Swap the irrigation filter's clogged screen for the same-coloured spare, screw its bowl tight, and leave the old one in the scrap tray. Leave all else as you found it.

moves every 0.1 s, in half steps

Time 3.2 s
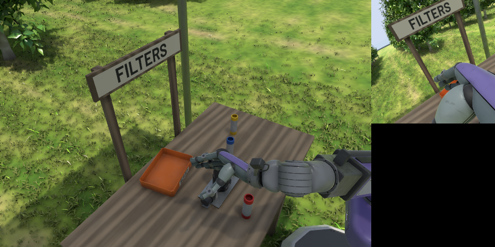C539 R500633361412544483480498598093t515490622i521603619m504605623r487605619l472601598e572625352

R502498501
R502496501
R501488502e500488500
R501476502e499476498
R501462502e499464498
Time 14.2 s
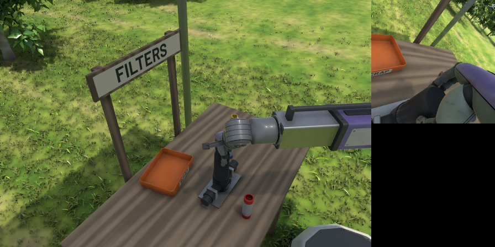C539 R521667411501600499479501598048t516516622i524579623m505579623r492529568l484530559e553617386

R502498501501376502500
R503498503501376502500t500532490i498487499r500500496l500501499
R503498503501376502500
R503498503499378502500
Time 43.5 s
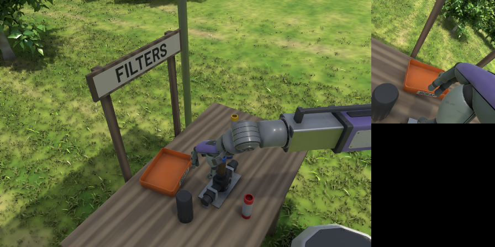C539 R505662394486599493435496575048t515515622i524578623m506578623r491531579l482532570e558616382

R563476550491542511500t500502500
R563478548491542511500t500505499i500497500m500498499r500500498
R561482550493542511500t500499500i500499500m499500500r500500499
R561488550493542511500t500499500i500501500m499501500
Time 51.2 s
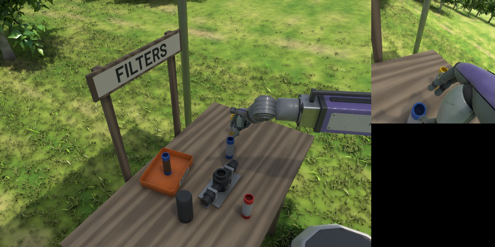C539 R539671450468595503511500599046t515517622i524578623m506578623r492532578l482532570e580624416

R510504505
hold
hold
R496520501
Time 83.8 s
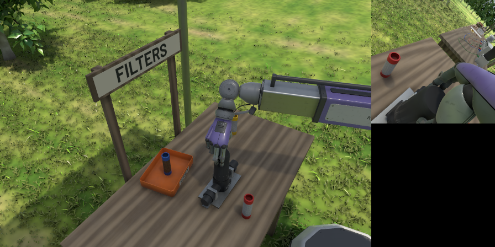C539 R521667411500600500462500408051t516514622i524581623m506580623r491531578l482532570e553617431

R502498501t500505499i499499500m500497499r500500499
R502498501t501518496i499493500m500491498r500499496l501500498
Rt502531492i498486499m500485496l501499496
R502498501500506500500t503532490i498484498m499483495r500499496
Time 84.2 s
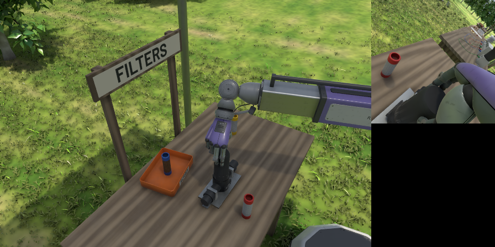C539 R521667411500600500462500408049t515516622i524580623m506579623r491531576l483532567e553617431

R502498501500546500500t503533490i498483498m499482495r500499496l501499496
R502498501500590500500r500499496l501500496
R504498501500620500500r500499496l501500496
R502498501501628502500i499483498r500499496l501500496
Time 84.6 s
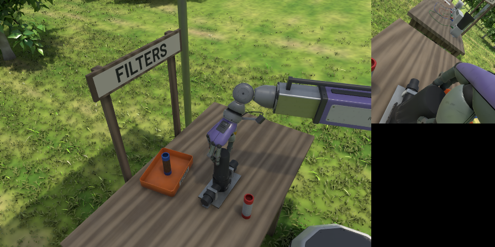C539 R521667411501600500418501442048t515516622i523579623m505579623r492530572l483531562e564617426

R502498501501630502500r500499496l501500496
R502498499501628502500
R502498499501628502500r500499496l500500497
R502498499501630502500
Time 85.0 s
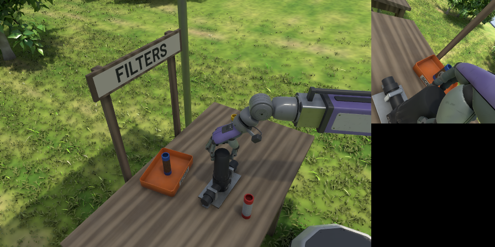C539 R521667411501600499402501521048t515516622i524579623m506579623r492528568l484531558e574617409

R502498499502630501500m500482495r500500496
R502498499502632501500
R502498499502630501500
R502498501502630499500r500500497
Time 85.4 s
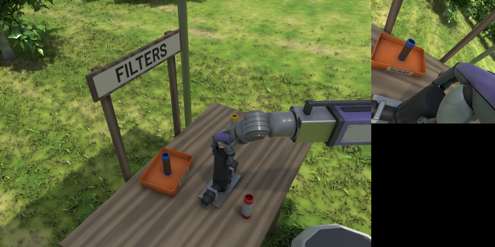C539 R522667411500600499442501581048t515516622i524579623m506579623r492528566l483531557e566618392

R501498502502630499500
R500498500501630498500t502525494i498487499m500486497r500500498
R500498500501630498500t501509499i499496500m500495499r500501500
R502498499499622498500t501500500i500501500m500501500r500500501
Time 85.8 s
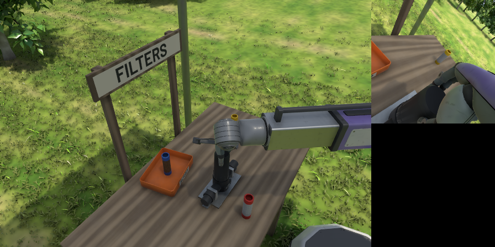C539 R521667411499600500531501595050t514515622i524580623m506579623r492529565l483531556e545617385

R502498501499584498500t500499500
R502498501499542498500i500501500m500501500
Rt501500500i500501500
R502498501499494498500t501498500i500503500m500503500
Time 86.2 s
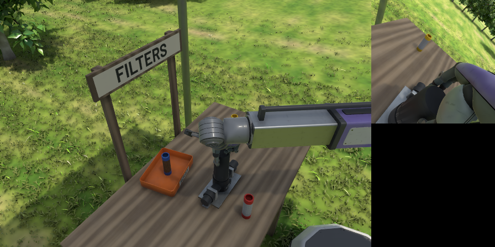C539 R521667411499600500556501583053t514513622i524582623m506581623r492528566l483531557e535617387

R501498502500454500500t501495500i500504500m500504500r500500503l500500503
R502498501500410500500i500503500r499501505l499500505
R504498499500380500500t500499500i500501500m500501500r500501505l499501510
R504498499502372499500i500499500l499500506
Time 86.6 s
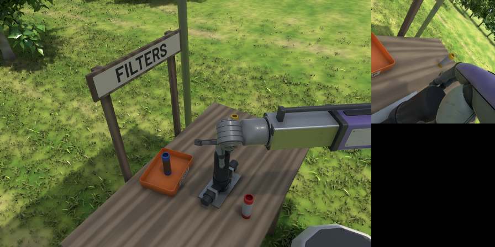C539 R521667411500600499503501600060t515510622i524585623m506584623r492529571l482531563e547617385

R502498499502370501500r500501503
R502496501501370502500r500501503l500500505
R504496501499370502500l500501506
R504496501499370502500r500501503
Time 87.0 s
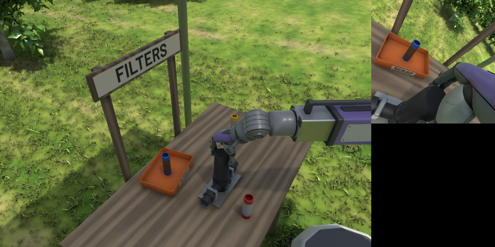C539 R521667411501600500428501569058t515510622i524584623m506584623r492530575l482531569e567618393

R502498501499370504500r499501503
R503496503499370504500
R501496504499370502500
R501496504499370502500
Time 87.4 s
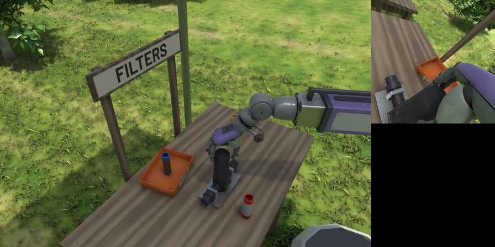C539 R522667411501600501400501493058t515511622i524584623m506584623r491531578l481532570e574618410

R499496502499370502500
R501496502497370503500
R501496502496370501500
R501496502498378501500t500502500m500498500
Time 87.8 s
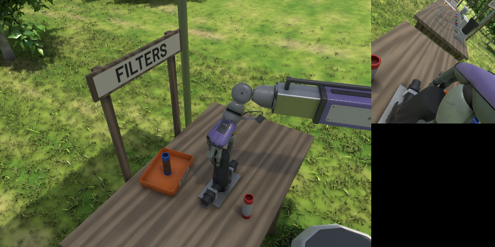C539 R522667411500600501430501429058t515511622i524584623m506584623r491531578l481532571e563618426

R501496502498414501500t500506500i500496500m500495500
R502498501498456499500t500509500i500493500m500491500
Rt500509500i500490500m500495500
R502498501t500499500i499502500m500499500
